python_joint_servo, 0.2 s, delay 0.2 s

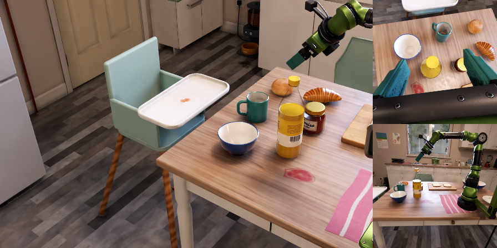R joints -53 -13 -59 100 -37 54 166, 435 -132 370, 64 -20 -74, -8 -98 20, 94. Camera -109 1012 990, 54 -62 -57, -77 -63 -6
arm.servo_j([-0.920, -0.218, -1.026, 1.741, -0.640, 0.941, 2.903])
arm.gripper.move(0.094)

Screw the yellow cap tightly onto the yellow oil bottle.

arm.servo_j([-0.774, -0.274, -0.860, 1.841, -0.709, 0.799, 2.999])
